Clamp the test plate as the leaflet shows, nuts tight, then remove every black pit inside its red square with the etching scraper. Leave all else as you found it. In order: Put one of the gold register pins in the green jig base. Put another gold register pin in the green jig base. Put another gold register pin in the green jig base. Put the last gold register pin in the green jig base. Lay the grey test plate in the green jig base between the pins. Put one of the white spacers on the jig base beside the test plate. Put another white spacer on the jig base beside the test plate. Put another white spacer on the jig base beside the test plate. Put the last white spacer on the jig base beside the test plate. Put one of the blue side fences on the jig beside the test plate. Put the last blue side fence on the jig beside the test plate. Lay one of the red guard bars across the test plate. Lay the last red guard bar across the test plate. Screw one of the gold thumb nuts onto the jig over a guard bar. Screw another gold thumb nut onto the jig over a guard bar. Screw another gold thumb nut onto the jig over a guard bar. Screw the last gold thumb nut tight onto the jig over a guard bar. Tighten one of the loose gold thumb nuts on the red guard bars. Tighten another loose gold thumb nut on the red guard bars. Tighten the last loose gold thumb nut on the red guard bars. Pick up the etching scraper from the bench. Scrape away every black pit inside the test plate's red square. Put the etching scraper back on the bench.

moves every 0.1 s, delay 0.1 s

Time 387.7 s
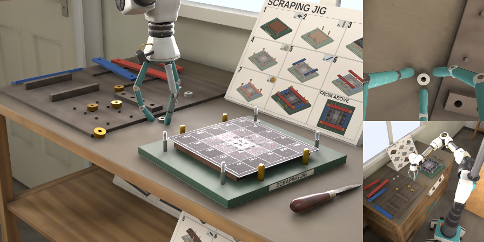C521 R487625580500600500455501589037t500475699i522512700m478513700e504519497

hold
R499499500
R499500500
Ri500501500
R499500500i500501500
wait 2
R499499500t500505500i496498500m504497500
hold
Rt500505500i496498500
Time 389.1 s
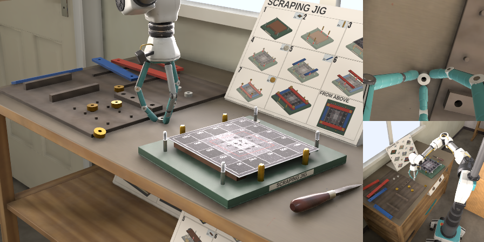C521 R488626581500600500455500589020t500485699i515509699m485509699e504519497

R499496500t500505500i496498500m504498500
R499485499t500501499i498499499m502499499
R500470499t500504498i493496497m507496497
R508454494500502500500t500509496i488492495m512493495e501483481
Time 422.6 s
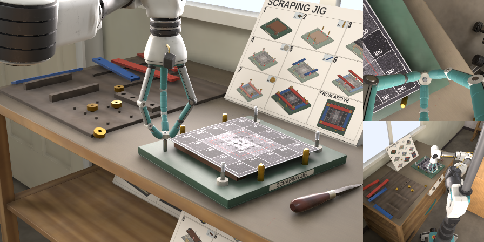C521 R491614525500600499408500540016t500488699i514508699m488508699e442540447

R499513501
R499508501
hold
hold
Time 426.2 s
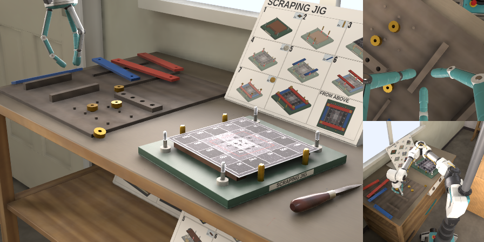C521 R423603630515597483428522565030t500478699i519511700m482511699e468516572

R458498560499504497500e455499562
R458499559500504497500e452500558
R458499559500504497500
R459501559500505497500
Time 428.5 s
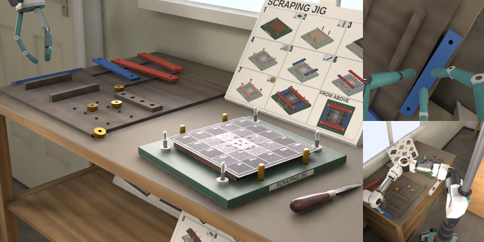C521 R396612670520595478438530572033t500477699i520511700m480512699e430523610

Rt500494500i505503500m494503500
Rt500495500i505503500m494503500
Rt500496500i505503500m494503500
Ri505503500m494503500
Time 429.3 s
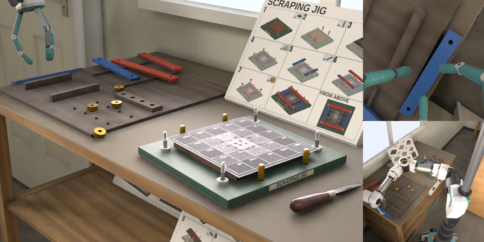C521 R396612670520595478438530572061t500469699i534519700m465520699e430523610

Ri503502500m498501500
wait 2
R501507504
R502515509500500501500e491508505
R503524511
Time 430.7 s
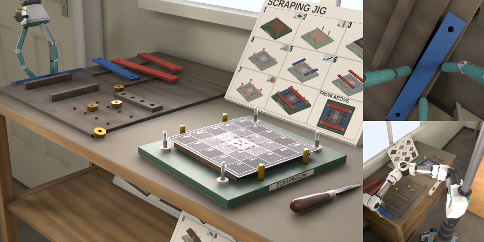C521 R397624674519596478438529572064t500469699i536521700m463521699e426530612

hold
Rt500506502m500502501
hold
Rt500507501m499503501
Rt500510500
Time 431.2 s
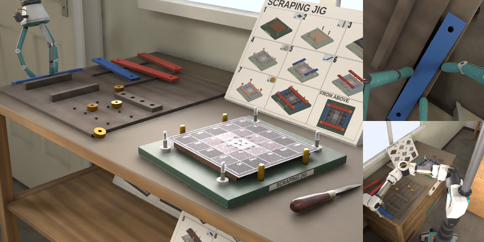C521 R397624674519596478438529572060t500475701i536521700m464521700e426530612

Rt500510499
Rt500510499m498503500
Rt500508499
Rt500506499m498503499
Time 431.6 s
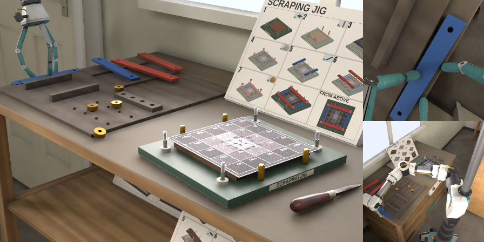C521 R397624674519596478438529572051t500488700i536521700m463522700e426530612

Rm498502499
hold
Rm499499500
Rm500497501
Rm501496502
Rm503495502
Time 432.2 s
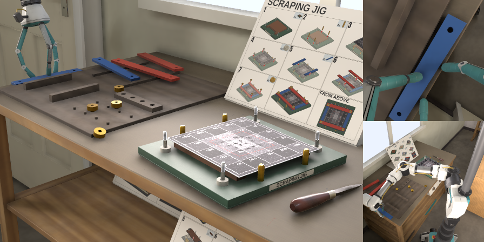C521 R397624674519596478437529572050t500491699i536521700m462522699e426530612

Rt500493500m504494502
Rt500493499
Rt500492500m504496499
Rt500491500m502498498
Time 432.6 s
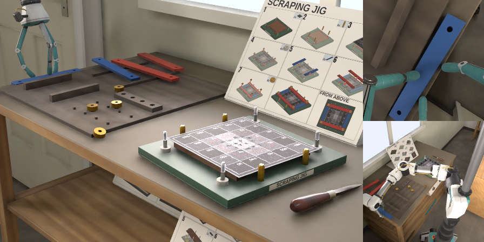C521 R397624674519596478437529572052t500484699i536521700m465518701e426530612

Rt500490501m498504497
Rt500492500m497507497
Rm496505499
Rt500499500m499501501
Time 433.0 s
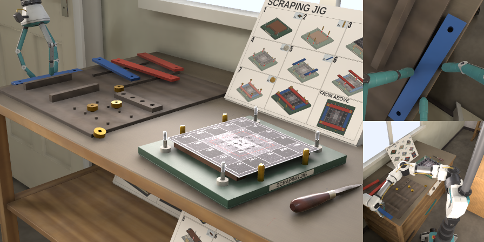C521 R397624674519596478438529572062t500473699i537521700m463523698e426530612

Rm500499502
hold
Rm501497501
Rm502496501
Rm502495501
Rm503496501
hold
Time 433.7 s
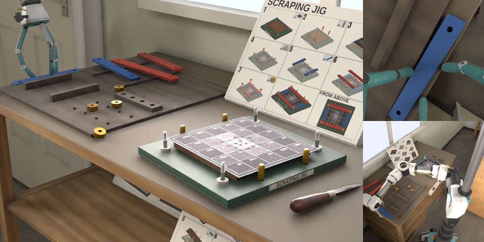C521 R397624674519596478437529572061t500473699i537521700m464520700e426530612

R500499498502501503500m502499500
R501496498508501508500m499503499
R501495497513501512500m498506499
R501497497516501514500m497507499
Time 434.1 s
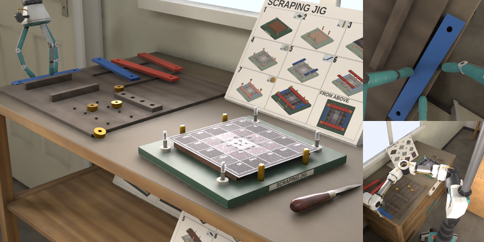C521 R397624674513598484437521574061t500473699i537521700m464521700e433529608

R500499496513500512500m498502500
R499500498508500508500m500498500
R498500499
hold
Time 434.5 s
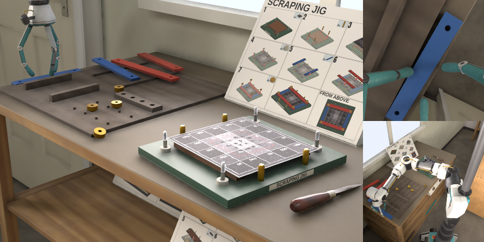C521 R397624674503600496435505576062t500473699i537521700m463522699e443530602

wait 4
R499500499
R499501499
hold
R499501500
R498501500
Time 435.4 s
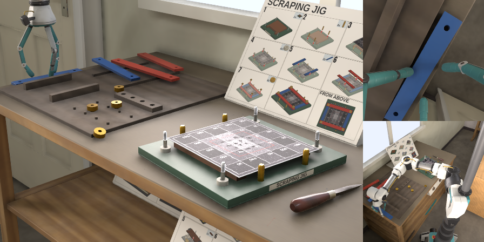C521 R396624674502600496435505576061t500474699i537521700m463522699e443530602

R498501501
R497501501t500499501
R497500501t500500501
R497500501
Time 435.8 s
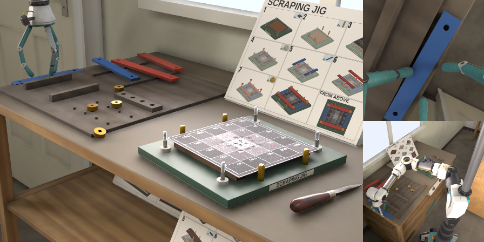C521 R396624674503600495435505576063t500472700i537521700m463522699e442530602

R498501501t500503500
R497501501t500505499
R497501501t500506498
R497500502501500500500t500505498
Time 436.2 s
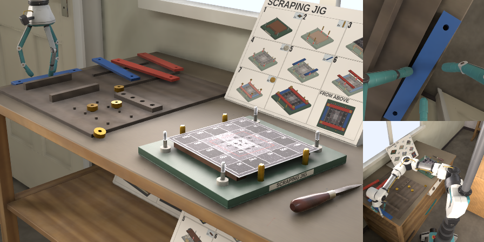C521 R396624675503600495435505576061t500474700i537521700m463522699e441530603

Rt500502499
R498500501t500498501
Rt500493502
Rt500490503
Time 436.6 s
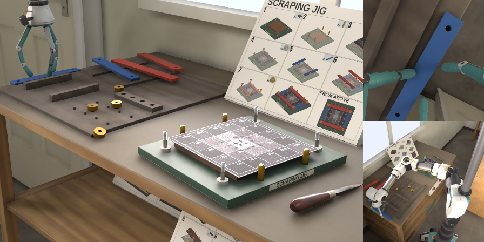C521 R395624675503600496435505576059t500477698i537521700m463522699e441530603

Rt500489503
R499501499t500490502
Rt500494501
Rt500499500
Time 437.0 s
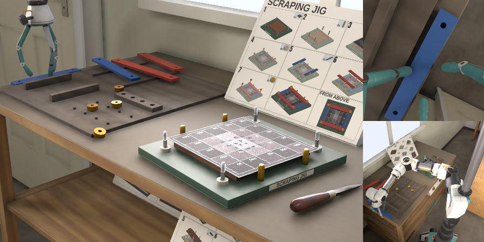C521 R395624676503600496435505576065t500468701i537521700m463522699e441530603

Rt500504499
Rt500508498
Rt500512498
Rt500512498
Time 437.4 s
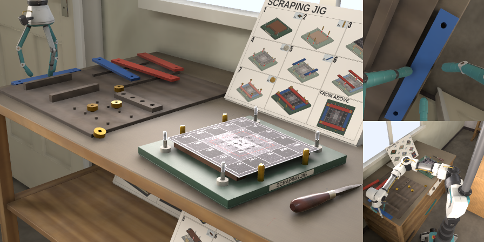C521 R395624675503600496435505576060t500476699i537521700m463522699e441530603

Rt500508499
Rt500499501
Rt500490503
Rt500484503
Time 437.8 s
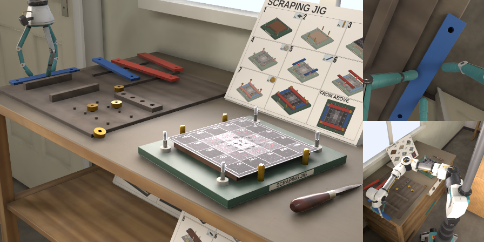C521 R395624676503600496435505576057t500481698i537521700m463522699e441530603

Rt500484503
Rt500484502
hold
Rt500496501
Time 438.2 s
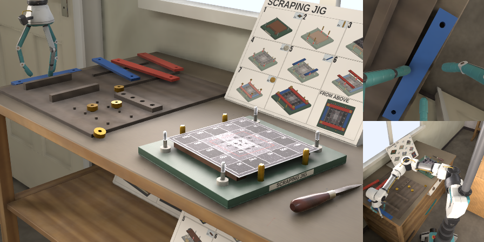C521 R395624676503600496435505576068t500464701i537521700m463522699e441530603

Rt500506500
Rt500511500
Rt500511499
hold
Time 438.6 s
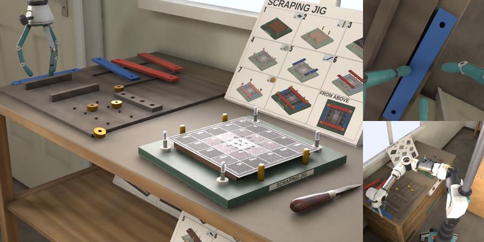C521 R395624675503600496435505576062t500473700i537521700m463522699e441530603

hold
Rt500502500
hold
hold
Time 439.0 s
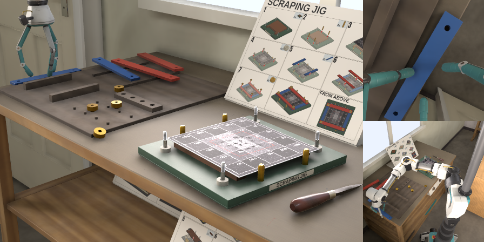C521 R395624676503600496435505576060t500476700i537521700m463522699e441530603

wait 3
R498497500
R498496500
Rt500502500
Rt500504500
R499497499t500504500
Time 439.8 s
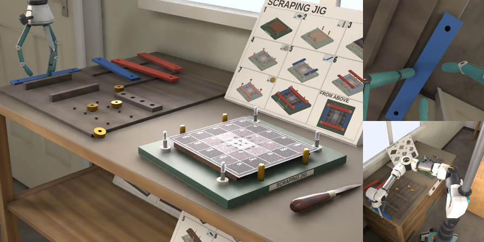C521 R395624676503600496435505576059t500477700i537521700m463522699e441530603

R499498499
hold
hold
Rt500496499
Rt500494500
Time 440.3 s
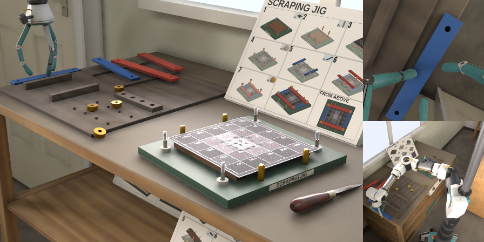C521 R395623676503600496435505576058t500479700i537521700m463522699e441530603

hold
Rt500497500
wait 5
R500499498
R501500497
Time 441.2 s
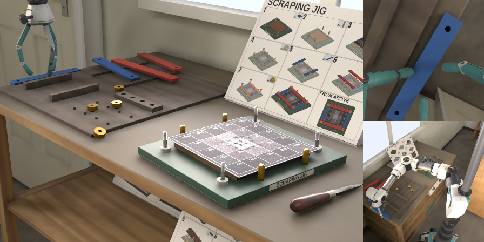C521 R395624676503600496435505576061t500474699i537521700m463522699e441530603

R501501497
R501503498
R500503499
R499503499
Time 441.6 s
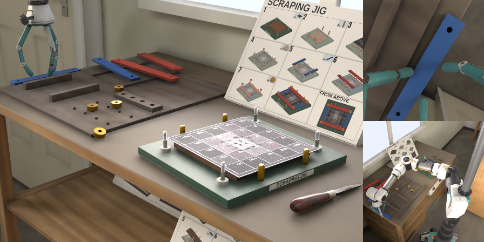C521 R395624675502600496435505576061t500474699i537521700m463522699e442531602

R498502500
R498502500
R498502501
hold
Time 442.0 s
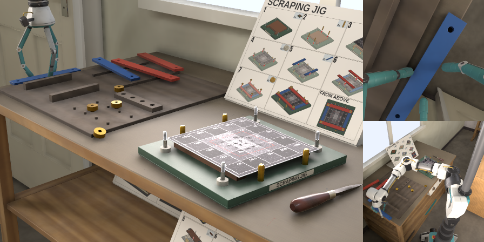C521 R395625675503600496435505576062t500473699i537521700m463522699e442531602

R498500500
hold
hold
Rt500506502
hold
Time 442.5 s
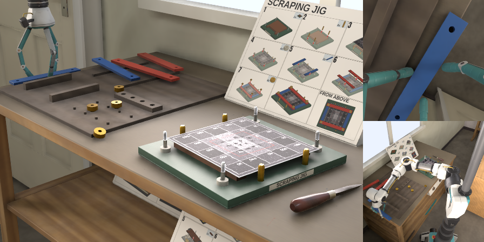C521 R395626675503600496435505576061t500474700i537521700m463522699e441531603

Rt500506502
Rt500508500
Rt500509499
hold
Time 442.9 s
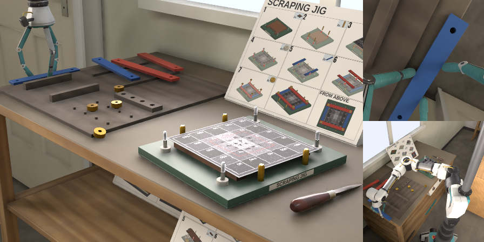C521 R395625675503600496435505576058t500479702i537522700m463522699e441531603

Rt500507499i500498500m500498500
Rm500496500
Ri500496499m500495500
Ri500495499m500493500
Ri500494500m501493501
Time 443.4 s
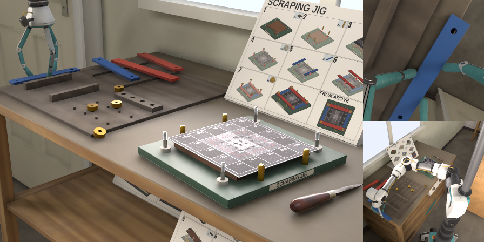C521 R395625675503600496435505576058t500479702i537522699m463521699e441531603

Ri500494500
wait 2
R499501498
R500501497
hold
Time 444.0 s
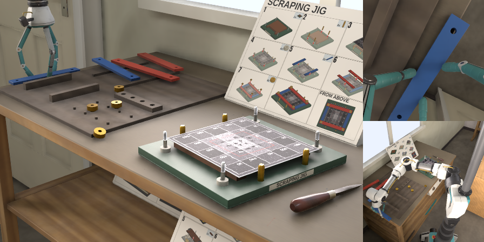C521 R395625675503600496435505576058t500479702i537521700m463520701e441531603

hold
hold
R500501498t500515496i500501500m501501498
Rt500516495m501502497
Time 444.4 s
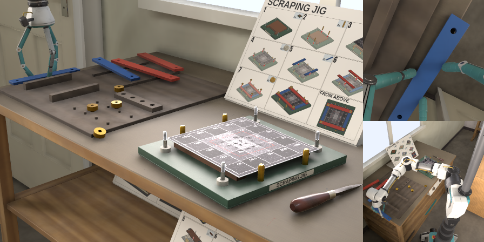C521 R395625675503600496435505576058t500480702i537522700m463522700e442531602

Rt500516495m500502497
Rt500516495i499494500m500495499
Rt500515495i499489500m500489500
Rt500515495i497485499m502486501
hold
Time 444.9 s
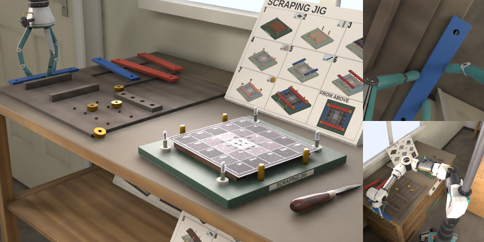C521 R395625675502600496435505576057t500485700i537525700m463526699e442531602

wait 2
R500495498
R500491498
R502488496
R504488493
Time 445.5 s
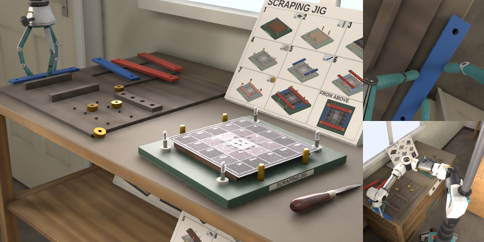C521 R396624675503600496435505576057t500484701i537524700m463526699e443530602

R506490490
R506492489
R505494492
hold
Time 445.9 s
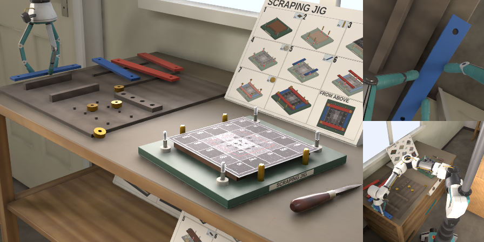C521 R398621672502600496435504576057t500484701i537524700m463526699e446529599

hold
hold
R499483499
R500468498e503483498
R507452493500496500500e511474490
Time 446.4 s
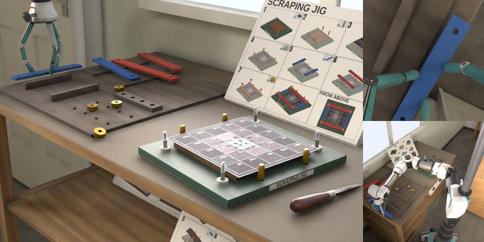C521 R399619671503600496435505576057t500484701i537524700m463526699e447527599

R517447484500492500500
R532454473500488500500
R543467463500486500500
R551481457500485500500
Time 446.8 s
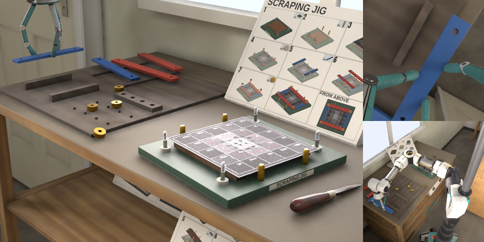C521 R405604666503600497429504570057t500484701i537524700m463526699e455519590

R555490455499485500500e541496448
R556495454499485500500e540499443
R555497453499485500500e536501442
R555498453500485500500e533504440
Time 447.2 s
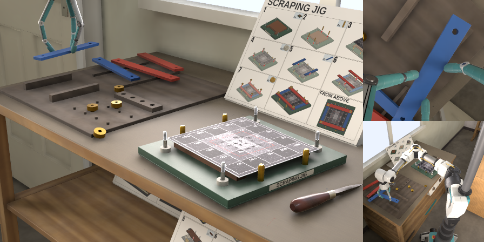C521 R423601652503600498418504557057t500484701i537524700m463526699e469519573

R555497454500485500500e529504439
R555498454500485500500e525503438
R555498453499485500500
R555498453499485500500
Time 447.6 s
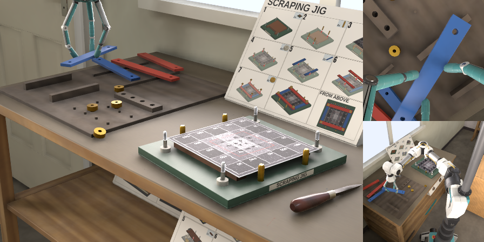C521 R441601638503600499410503543057t500484701i537524700m463526699e477519552

R555499453499485500500
R555499454500485500500
R555499454500485499500
R556498453500485499500
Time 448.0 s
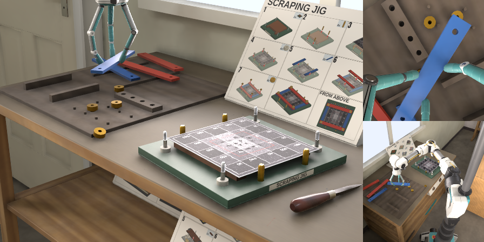C521 R460601623502600499404503527057t500484701i537524700m463526699e481522532

R556498453500485499500
R556498453500485500500
R555498454500485500500
R555498453500485499500
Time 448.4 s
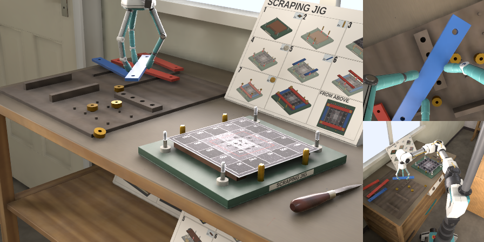C521 R478601608503600500401503510057t500484701i537524700m463526699e481525514

R555498453500485499500
R556498453500485499500
R556498454500485499500
R556498454499485499500
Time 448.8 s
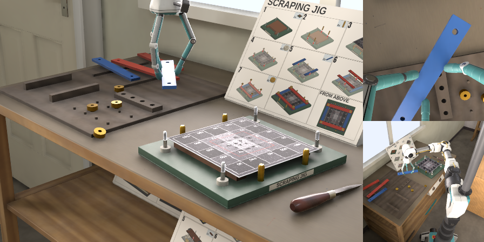C521 R497601593503600501400503493057t500484701i537524700m463526699e479527500

R555498454500485499500
R555498453500484499500
R555498453500484499500
R556498453500485499500
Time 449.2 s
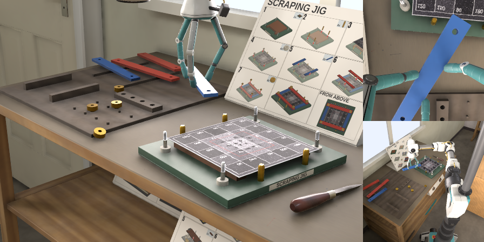C521 R515601578503600501403503476057t500484701i537524700m463526699e476527491

R556498453500485499500
R555498454500485499500
R555497453500485498500
R555498453500485498500
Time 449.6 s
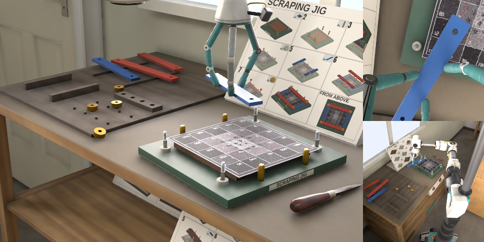C521 R534600564503600502408503460057t500484701i537524700m463526699e475527488

R554499454500485498500
R548504459500486499500
R540509466500488499500
R525516477499492499500
